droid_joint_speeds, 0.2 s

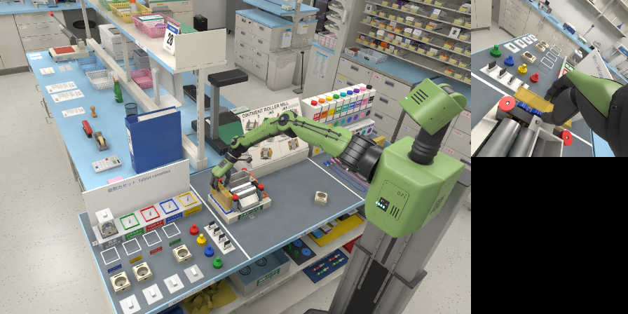R joints -52 78 49 39 82, 225 -695 152, 1 2 -100, 100 -7 1, 26, tips 14 26 124, 24 66 126, 7 67 125, -10 43 56. Torso joints 900. Base. Camera 964 278 1209, -52 -62 -58, -79 61 5

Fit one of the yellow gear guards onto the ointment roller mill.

[0.01, -0.01, 0.01, -0.01, -0.01, 0.89, 0.000, 0.000, 0.000, 0.000, 0.000, 0.000, 0.000, 0.000, 0.000, 0.000, 0.000, 0.000, 0.000, 0.000, 0.000, 0.00]
